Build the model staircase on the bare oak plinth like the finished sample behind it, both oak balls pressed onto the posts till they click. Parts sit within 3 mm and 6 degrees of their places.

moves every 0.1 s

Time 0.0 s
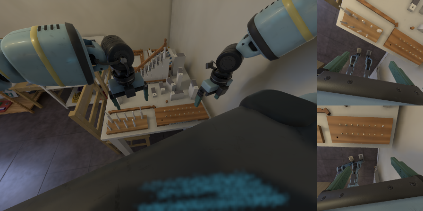C553 R561597332500600501592499540110e592481298 L475588322500600500592500540110e415522275 E476553

hold
L498497493
L495493482
L492489471
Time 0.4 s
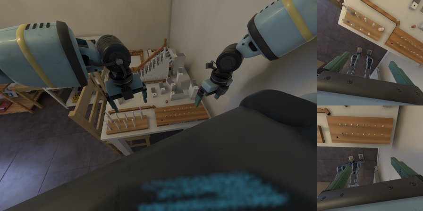C553 R560597332500600501592499540110e592481298 L474587318500600501592500540110e412521273 E476553

L489486463500499500500
L488484459
L488485459
L489486462499499500500
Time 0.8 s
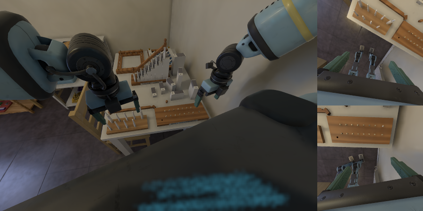C553 R560597332500600501592499540110e593481298 L468580299500600501591499541110e401515265 E476553

L491487466e484488482
L492489472e488488484
L494492479
L496496487
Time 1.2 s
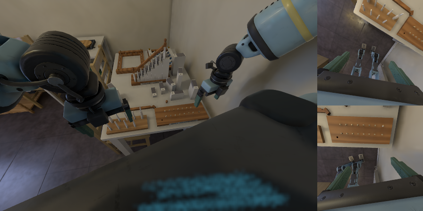C553 R560597332500600501592499540110e593481298 L465576288500600501591500542110e395511258 E476553

L499498495
hold
L500500500
hold
B501501499
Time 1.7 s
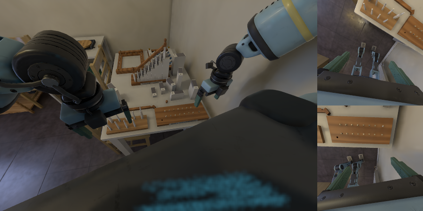C553 R560597332500600501592499540110e592481298 L465575287500600500591500542110e395510258 E476553

B503505497
B505509495
B508514493
B511519490
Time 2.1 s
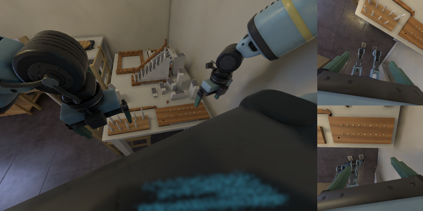C553 R560597332500600501592500540110e593481299 L465575287500600500591500542110e395510257 E476553

B513523488
B515526486
B517528484
B519531482
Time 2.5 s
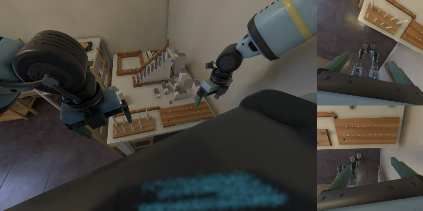C553 R560597332500600501592499540110e592481298 L465575287500600500591500542110e394510258 E476553

B520534482
B521535481
B522536480
B522537480
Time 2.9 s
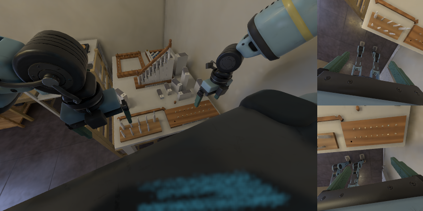C553 R560597332500600501592499540110e594481299 L465575287500600500591500542110e397510257 E476553

B521536480
B521535480
B521534481
B520533482
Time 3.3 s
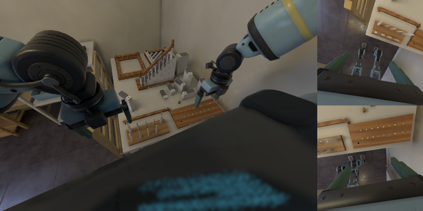C553 R560597332500600501592499540110e594481299 L465575287500600500591500542110e396510257 E476553

B518530483
B516527485
B513524487
B511520489
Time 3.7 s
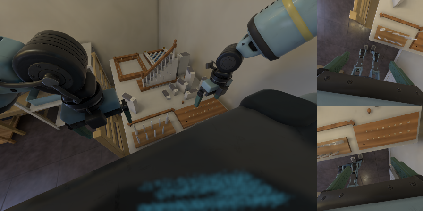C553 R561597332500600501592499540110e593481298 L465575287500600500591500542110e395510258 E476553

B509516491
B507511494
B504507497
hold
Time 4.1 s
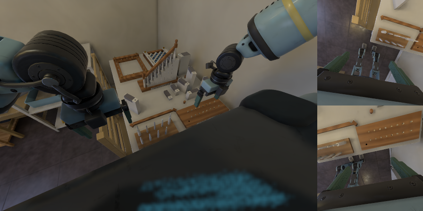C553 R561597332500600501592499540110e593481298 L465575287500600500591500542110e395510257 E476553

hold
hold
hold
hold
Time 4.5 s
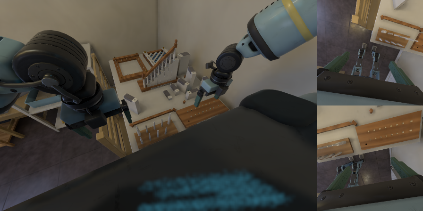C553 R560597332500600501592499540110e592481298 L465575287500600500591500542110e395510258 E476553

hold
hold
hold
R500502500e504504501 L500502500e499506502
R500509499499500500500e522520505 L500509500499500500500e493531511
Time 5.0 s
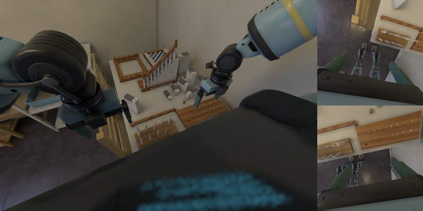C553 R561598332500600501592499540110e593481298 L465576287500600500591500542110e394511258 E476553

R500519499498500499500e537540508 L500518501498500499500e490559520
R500524500e540551506 L500524501e491570522
R500523501e537553502 L500523500e495567521
R499517501502500501500e533549497 L500516499502500501500e500557518
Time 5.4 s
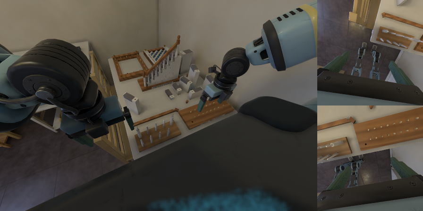C553 R563599325501600498592499539110e611494295 L467577282501600498591500542110e393531261 E476553

R499511500e528544494 L500511499e503548516
R499503500e522532495 L501503500501500501500e505532511
R500499501501500500500e512515498 Le504514505
R500499501
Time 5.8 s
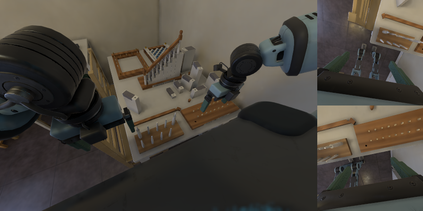C553 R565594322500600501592499539110e622500289 L469572278500600500591500542110e397537262 E476553

hold
hold
E499499
E483493
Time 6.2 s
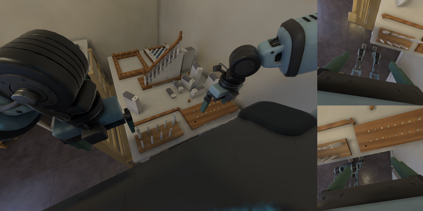C553 R565595322501600501592499539110e622500290 L469573278500600500591500542110e397538262 E476553

E455480
E422466
E400456
E396454
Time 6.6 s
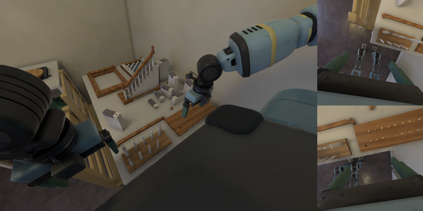C548 R544596332500600501582499558110e607502313 L460574268500600500580500560110e393540238 E464547

E414462
E447476
hold
hold
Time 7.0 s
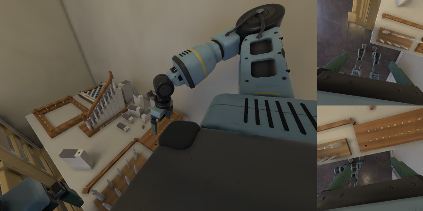C539 R506600338500600501556499583110e572505342 L449578249500600500554500584110e397543197 E444538

hold
hold
hold
hold
R496505509
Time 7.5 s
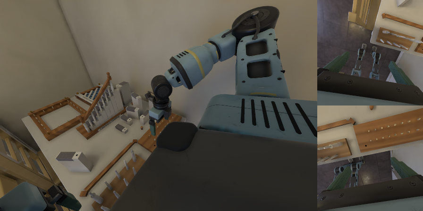C538 R505600339500600501556499583110e571505343 L449578249500600500553500585110e397543196 E443538

R491510519
R487515528500501500500
R485518533500502500500
R484519534500502500500
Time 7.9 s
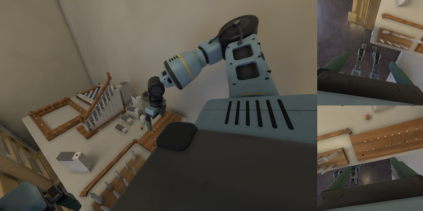C538 R499607351500600501557499582110e565509347 L449578249500600500553500585110e397543196 E443538

R485518533
R487515530500501500500
R488513526
R490511521501501501500
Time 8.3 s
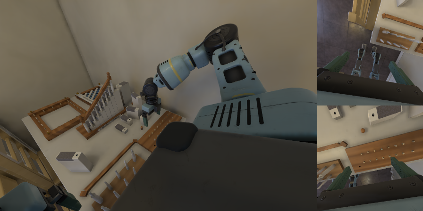C538 R493613364500600500558500581110e556514351 L449578249500600500553500585110e397543196 E443538

R493508515
R496504508
R499501503
hold
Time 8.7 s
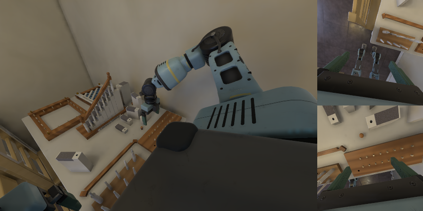C538 R492615367500600501559500581110e554516352 L449578249500600500553500585110e397543196 E443538

R500500500
hold
R500500500
R502499501500501500500
R504498503
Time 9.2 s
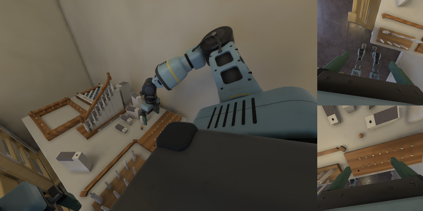C538 R492615367500600501559500581110e554516352 L449578249500600500553500585110e397543196 E443538

R505498505501502500500
R507497507e504496498
R509496508501503500500
R510494509502503500500
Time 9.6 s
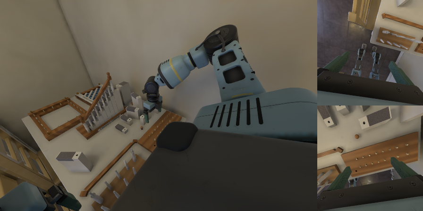C538 R496613370499600503562498578110e557515351 L449578249500600500553500585110e397543196 E443538

R512494509502504500500
R514494510501504500500e510498497
R515495511501504500500
R516494511502505500500
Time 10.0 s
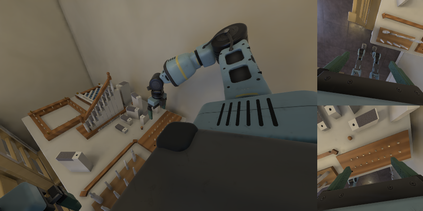C538 R501610374500600505566497575110e563514350 L449578249500600500553500585110e397543196 E443538

R517494511502505500500
R518495510501505500500
R519496510500506501500
R520497509500506501500
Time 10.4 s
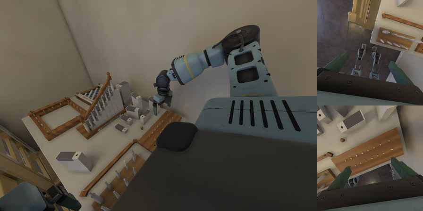C538 R510608379499600506573497568110e571515348 L449578249500600500553500585110e397543196 E443538

R520499507500506501500
R519500506500506501500
R518501504500506501500e518507495
R517503503499505501500e520512496
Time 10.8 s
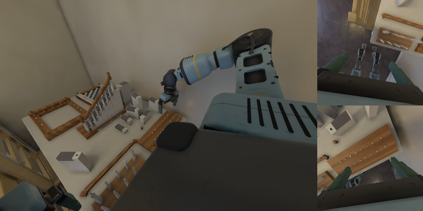C538 R519608382497600506579498561110e579517346 L449578249500600500553500585110e397543196 E443538

R516505501498505501500e518513496
R514506500498505502500e517513496 L500500500
R511508497497504502500e516516497
R508509496497503502500e513517498
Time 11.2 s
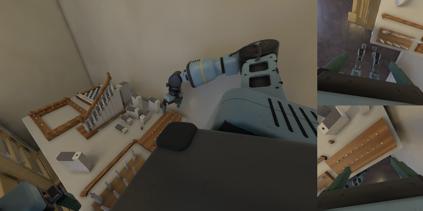C538 R524611382495600503583503556110e587523344 L449578249500600500553500585110e397543196 E443538

R506512494497502502500e512518498
R503511493496502502500e509518499
R499511492496501502500e507519500
R496512491496501502500e505521501
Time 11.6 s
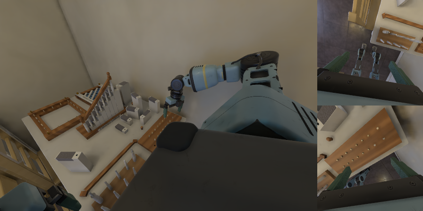C538 R526616378492600497584509554110e591531343 L449578249500600500553500585110e397543196 E443538

R494511490497500502500e504520501
R491511490497499502500e501519502
R488511489496498502500e499519503
R487510489497497501500e497518504
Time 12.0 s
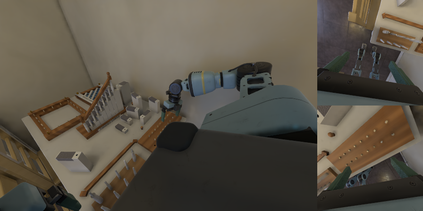C538 R521621373488599491583515554110e592540344 L449578249500600500553500585110e397543196 E443538

R485508490498496501500e494516506
R484507490497496501500e491514506
R482505491498496501500e490512506
R482504491499495500500
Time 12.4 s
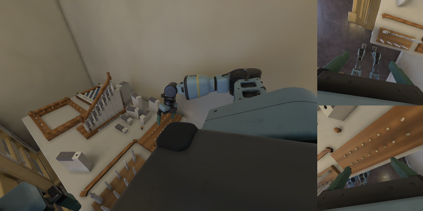C538 R514624369488598487579517559110e588546346 L449578249500600500553500585110e397543196 E443538

R482502491500494500500
R482501492500494500500
R482500494500495500500e488508507
R483498495501495500500e486502507
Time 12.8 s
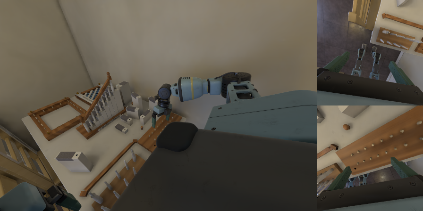C538 R506624366489598486574517565110e583551349 L449578249500600500553500585110e397543196 E443538

R484496496502494499500e485497508
R485496496502494499500e485497507
R486495498502494498500e487497506
R487493499503495498500e488497505
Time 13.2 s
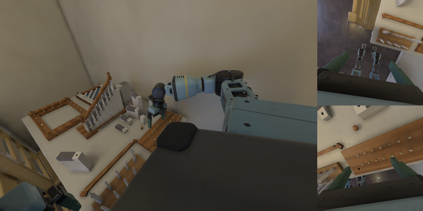C538 R500622365492599489568514572110e577550352 L449578249500600500553500585110e397543196 E443538

R489494499503496498500e487496505
R490494500503496499500e489495504
R491493501503496499500e491495503
R492493502503496498500e491495503
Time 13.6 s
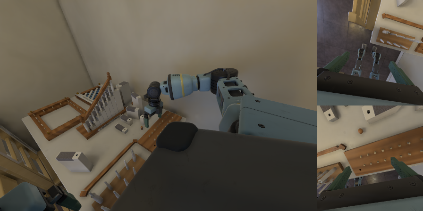C538 R495620365495600493564509577110e572548354 L449578249500600500553500585110e397543196 E443538

R493493502504496498500e491493503
R494494502503497498500e491493503
R495493502503498499500e493493502
R496494503503498499500e496496501
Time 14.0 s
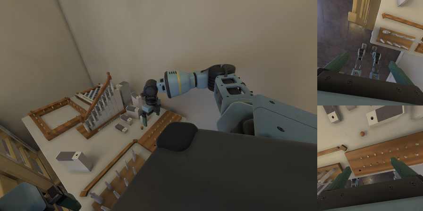C538 R493616366498600498560503580110e568545355 L449578249500600500553500585110e397543196 E443538

R497494503502498499500e496495501 L500499500
R498497502502499499500e496495501
R498497501502499499500e496495501
R499497501
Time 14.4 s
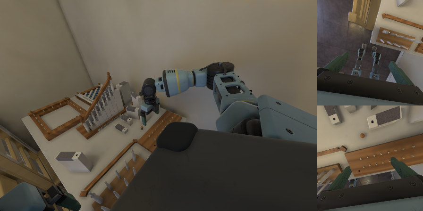C538 R492615366499600500559500581110e566543355 L449578249500600500553500585110e397543196 E443538

R499498501501499500500
R500499501
hold
R500500500
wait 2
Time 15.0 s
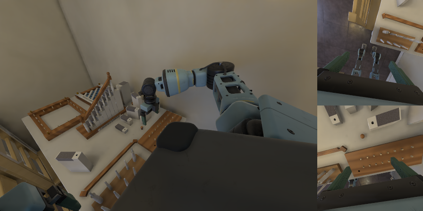C538 R492615367499600501558500581110e566543355 L449577249500600500553500585110e397543196 E443538

R487503501500500500460
R474507503500500500460
R462509504500499499460
R457511504500499499465
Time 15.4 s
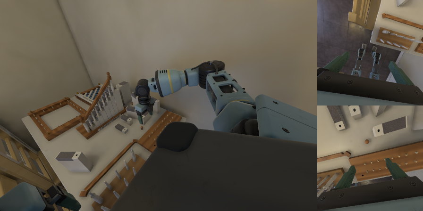C538 R482617368500600501558499581076e555542357 L449577249500600500553500585110e397543196 E443538

R453512504500499500500
R452512505e449502498
R453512505500498500500e449503494
R452513505500498500500e449509491
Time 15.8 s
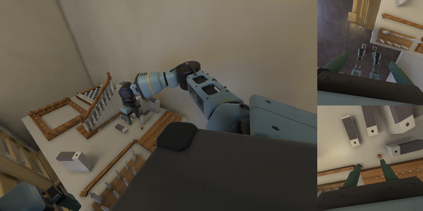C538 R461623371501600500556499583056e532544357 L449578249500600500553500585110e397543196 E443538

R453515505500498500500e450513487
R456517505e452517484
R461515505500499501500e457516482
R470518503
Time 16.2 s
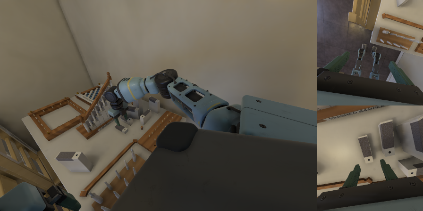C538 R442629373501600499555500584056e511551350 L449578249500600500553500585110e397543196 E443538

R479516503
R489517501
R496511501
hold
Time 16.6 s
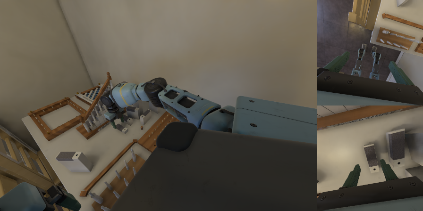C538 R436636373501600499555500584056e503556345 L449578249500600500553500585110e397543196 E443538

hold
hold
R502508502501499500500
R503517504
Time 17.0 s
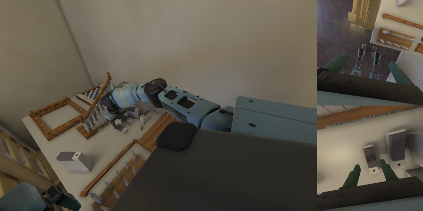C538 R436638374500600501554499584056e503557345 L449578249500600500553500585110e397543196 E443538

R503521503500499501500
R502519502
R501515501
R500511499
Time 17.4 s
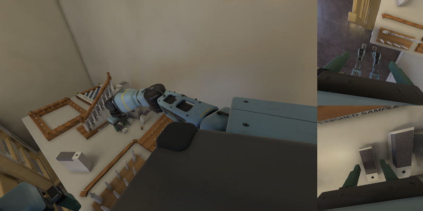C538 R437646375499600500553500585056e502562344 L449578249500600500553500585110e397543196 E443538

R500505500
hold
hold
R500500500500500500460
R500500500500500500460
